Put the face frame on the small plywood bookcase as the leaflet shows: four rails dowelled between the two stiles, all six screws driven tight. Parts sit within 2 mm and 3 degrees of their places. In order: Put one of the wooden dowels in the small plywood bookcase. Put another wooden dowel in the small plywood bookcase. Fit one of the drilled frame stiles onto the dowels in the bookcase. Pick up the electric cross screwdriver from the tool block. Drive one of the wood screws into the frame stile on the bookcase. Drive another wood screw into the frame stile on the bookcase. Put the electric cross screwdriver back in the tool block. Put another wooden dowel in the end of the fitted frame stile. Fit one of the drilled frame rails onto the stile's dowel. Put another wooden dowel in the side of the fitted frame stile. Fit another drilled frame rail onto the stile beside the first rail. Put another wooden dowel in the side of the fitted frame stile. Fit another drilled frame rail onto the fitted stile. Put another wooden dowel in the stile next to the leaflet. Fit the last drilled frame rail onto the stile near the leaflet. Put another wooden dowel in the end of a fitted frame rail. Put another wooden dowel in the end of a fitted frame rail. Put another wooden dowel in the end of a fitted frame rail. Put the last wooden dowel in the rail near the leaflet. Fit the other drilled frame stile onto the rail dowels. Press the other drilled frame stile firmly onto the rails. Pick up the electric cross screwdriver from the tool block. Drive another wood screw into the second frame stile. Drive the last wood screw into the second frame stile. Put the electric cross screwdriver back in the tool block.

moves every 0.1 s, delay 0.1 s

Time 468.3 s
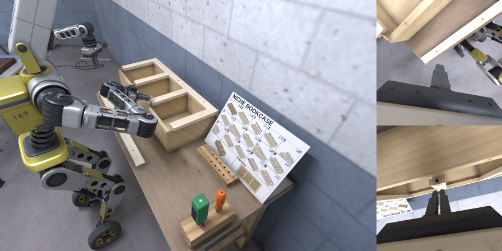C542 R448659480574550546448498585006e458639403 L366645536500600500470499405000e298610548

hold
R500500500
hold
B495500500
B484500500
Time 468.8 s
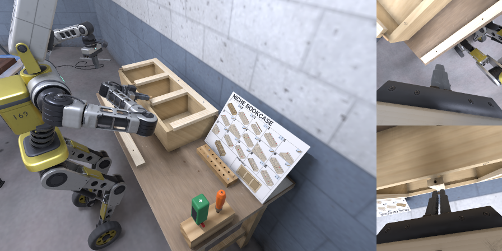C542 R447659480574549546447500585006e458639404 L366645536500600500470499405000e298610548

B472500500
R499499499500500500500 B469500500
B477500500
hold
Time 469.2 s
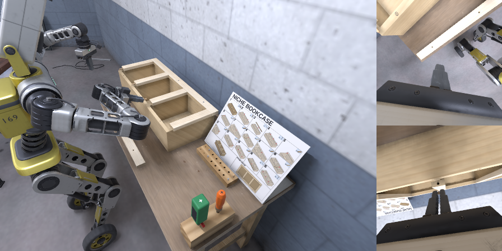C542 R438659473574549546447500585006e448639397 L357644528500600500470500405000e288610541

hold
hold
hold
R499499499
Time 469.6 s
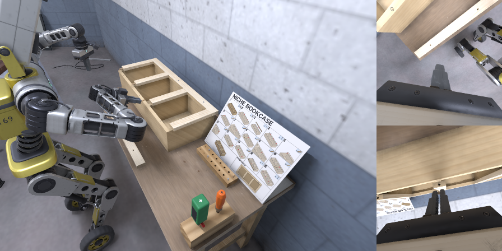C542 R438659473574550546447500585006e448639397 L357645528500600500470499405000e289610541

hold
hold
R500504500
R501509501
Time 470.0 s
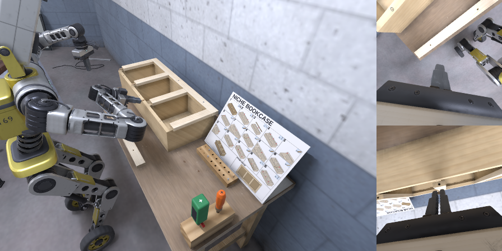C542 R438659473574549546447500585006e448639397 L356645528500600500470499405000e289610541

R504513502
R507514504
R508511505
R508506505
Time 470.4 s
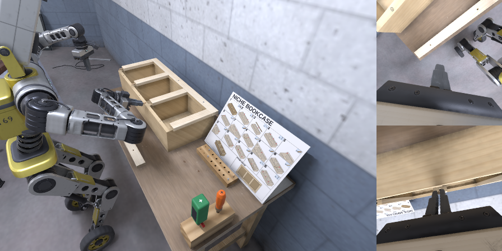C542 R440665474574550546447500585006e448640396 L356645528500600500470499405000e289610541

R507502503
R504500502
hold
R500500501
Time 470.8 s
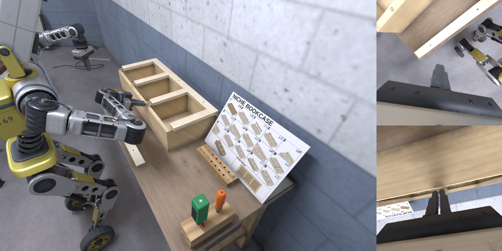C542 R442666476574550546447500585006e448640395 L356645528500600500470499405000e289610541

hold
hold
R502501501
R504503503499500501500
R506503504
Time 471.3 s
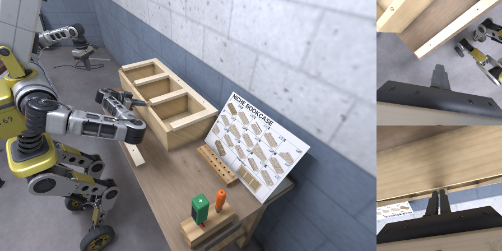C542 R443666476574550546447500585006e448640395 L356645528500600500470499405000e289610541

R506502504
R506502503
R505501503
R504500503
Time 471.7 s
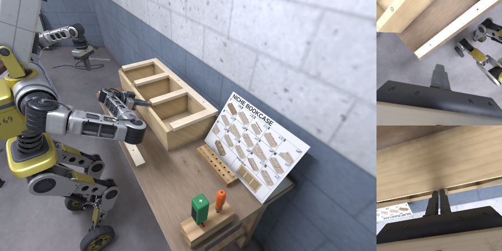C542 R446667478573551546447500585006e448640395 L356645528500600500470499405000e289610541

R503500502
hold
hold
R503501502
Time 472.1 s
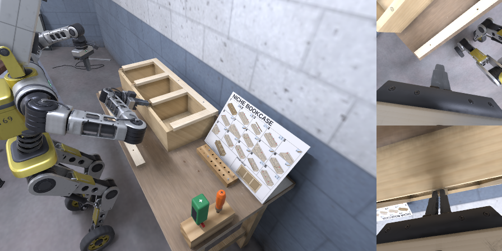C542 R446667478573551546447500585006e448640395 L356645528500600500470499405000e289610541

R504501502
R504501502
hold
R501502501
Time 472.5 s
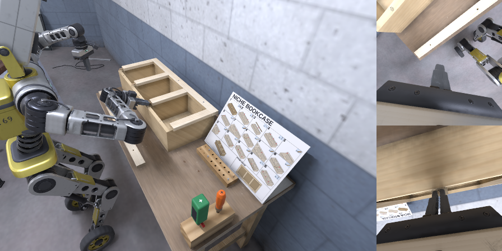C542 R447667479573551546447500585006e448640395 L356645528500600500470499405000e289610541

R499501500
R498501499
R497501499
R497501499
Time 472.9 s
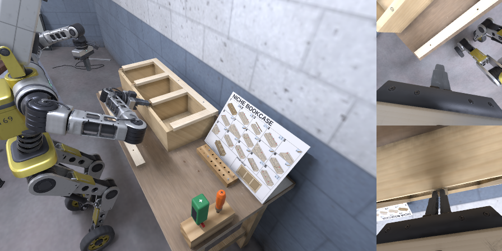C542 R447667478573550546447500585006e448640395 L356645528499600499470499405000e289610541

hold
hold
R500500500500500500500
hold
hold
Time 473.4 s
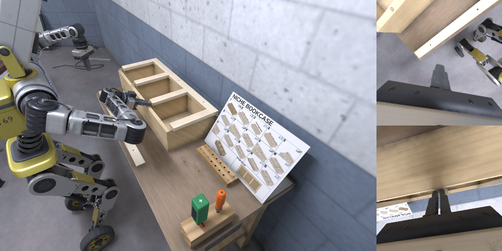C542 R446667478574550546447500585006e448640395 L356645528500600500470499405000e289610541

hold
R500500500
hold
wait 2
R500500500500500500514
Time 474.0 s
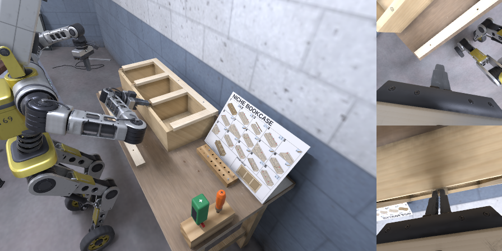C542 R446667478574550546447500585006e448640395 L356645528500600500470499405000e289610541

hold
hold
hold
R499499500
R495497498
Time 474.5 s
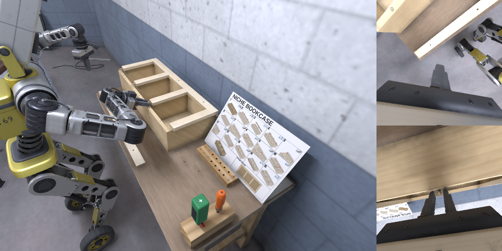C542 R446667478574550546447500585020e448640395 L356645528500600500470499405000e289610541

R491491495500500501500
R489482491501501502500
R490475487503503503500
R499478483509507508500
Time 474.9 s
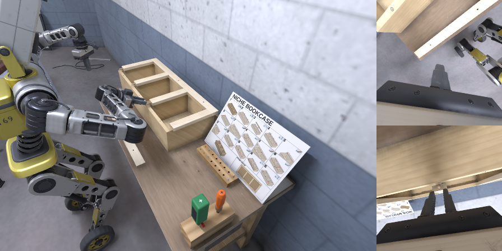C542 R442661475573551546448498585020e448639395 L356645528500600500470499405000e289610541

R509485480514511513500
R517492477517515516500
R521497476520517518500
R523500475521519519500
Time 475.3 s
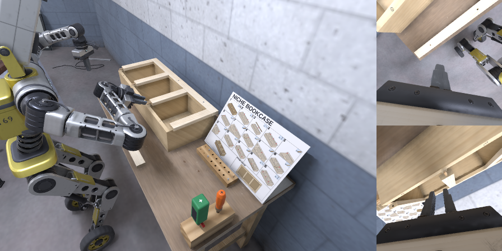C542 R447655466570556544468470590020e449639387 L356645528500600499470499405000e289610541

R523500475520519519500
R522501475519519519500
R522501475519520519500
R522501475518521518500
